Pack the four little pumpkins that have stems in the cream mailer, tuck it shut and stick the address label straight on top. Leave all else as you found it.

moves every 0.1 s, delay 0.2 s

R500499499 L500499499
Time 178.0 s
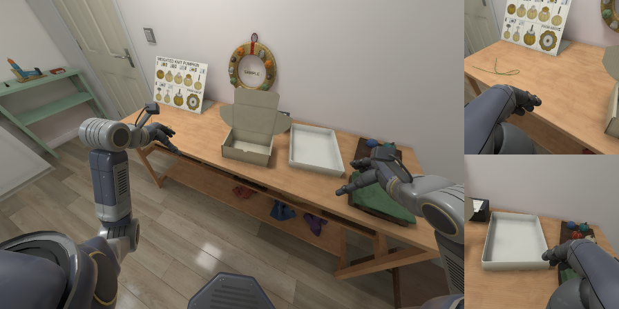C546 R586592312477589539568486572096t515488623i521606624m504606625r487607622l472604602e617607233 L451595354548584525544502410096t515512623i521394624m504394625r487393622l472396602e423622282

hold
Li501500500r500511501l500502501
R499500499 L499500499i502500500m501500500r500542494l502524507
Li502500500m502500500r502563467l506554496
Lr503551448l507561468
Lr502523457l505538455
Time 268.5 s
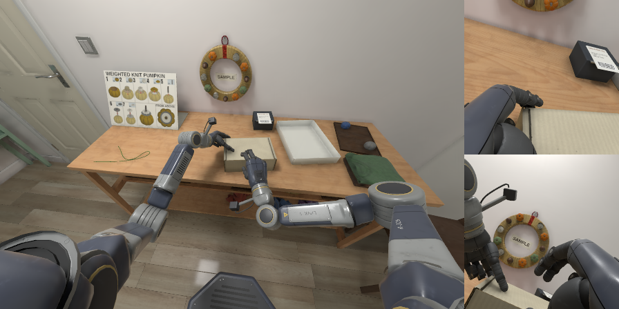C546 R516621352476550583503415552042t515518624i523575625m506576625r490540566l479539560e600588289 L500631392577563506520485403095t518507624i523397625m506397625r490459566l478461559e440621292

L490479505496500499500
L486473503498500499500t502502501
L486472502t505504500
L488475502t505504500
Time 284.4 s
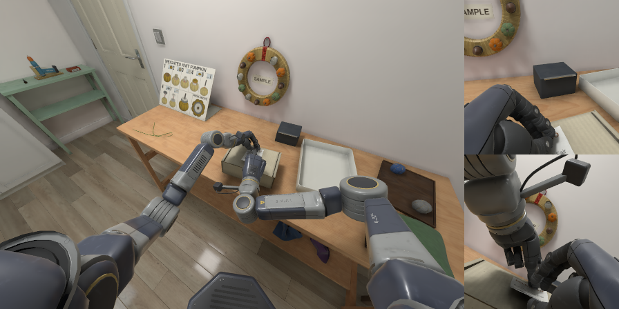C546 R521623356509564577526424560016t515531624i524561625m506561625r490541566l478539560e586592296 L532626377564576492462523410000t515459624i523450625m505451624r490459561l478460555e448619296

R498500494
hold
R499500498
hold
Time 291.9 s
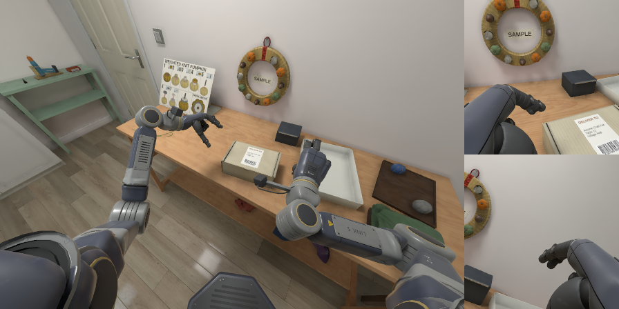C546 R560594332529564571540424552090t515494625i524599626m507599625r490541566l478539560e607605268 L485600371564577492462522410088t515506625i523405627m506401625r490460566l479461559e429616294

hold
Li501496498
Li500496498
Li500496498
Li500496498
Li500496498
Li500496498
Li501496498
Li501496498
Li501495498
Li500495498
hold
Li500496498
Li500496498
Li501496498
Li501496498
Li501496498
Li500496498
Li500496498
Li500496498
Li500495498
Li500495498
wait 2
Li501496498
Li501496498
Li501496498
Li500496498
Li500496498
Li500496498
Li500496498
done
